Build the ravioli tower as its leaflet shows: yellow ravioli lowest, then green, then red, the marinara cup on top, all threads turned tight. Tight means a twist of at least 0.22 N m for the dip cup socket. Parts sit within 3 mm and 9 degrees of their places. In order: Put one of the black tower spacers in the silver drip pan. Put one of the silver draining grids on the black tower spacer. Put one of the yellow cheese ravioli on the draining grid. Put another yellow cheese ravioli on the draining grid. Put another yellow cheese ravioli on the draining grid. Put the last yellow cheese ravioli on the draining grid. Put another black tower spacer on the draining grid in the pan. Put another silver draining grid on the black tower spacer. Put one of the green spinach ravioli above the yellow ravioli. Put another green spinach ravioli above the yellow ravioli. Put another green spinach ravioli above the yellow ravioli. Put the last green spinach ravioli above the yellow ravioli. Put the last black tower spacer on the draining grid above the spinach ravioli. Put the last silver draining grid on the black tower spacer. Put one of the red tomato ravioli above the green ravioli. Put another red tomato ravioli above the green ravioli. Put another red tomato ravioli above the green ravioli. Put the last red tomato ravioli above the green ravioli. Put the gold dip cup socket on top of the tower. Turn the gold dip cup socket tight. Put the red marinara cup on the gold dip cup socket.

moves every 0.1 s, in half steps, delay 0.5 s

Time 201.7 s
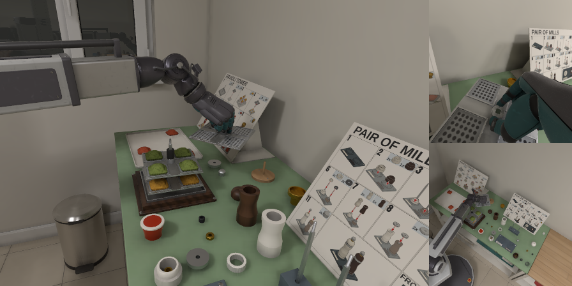C523 R507565433519589542588503453002t515532622i515565623m507533570r492529565l484531556e454524408

R440510478498540501500
R466514488497526503500
R487518494499514504500
R499516498
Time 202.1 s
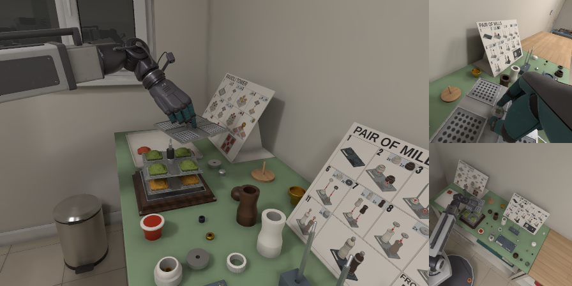C523 R483560425536589529558503419002t515532622i515565623m507533570r492529565l484531556e430519415

R501508498
hold
hold
hold
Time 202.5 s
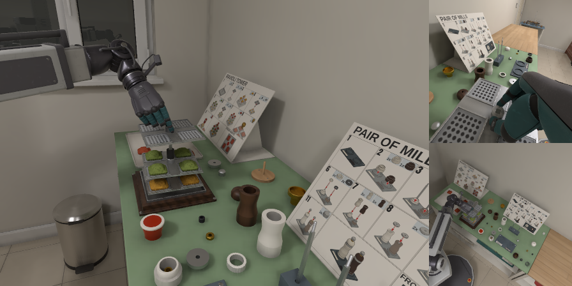C523 R471562421542589519536502407002t515532622i515565623m507533570r492529565l484531556e420520418

R504500499
R505502497498500501500
R505504497496502501500
R504506499496502501500
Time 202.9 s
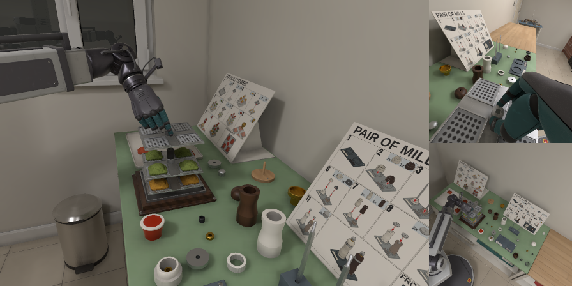C523 R471564421542589518535503406002t515532622i515565623m507533570r492529565l484531556e420522419

R504508499
R502508499
R501508496
R501508496
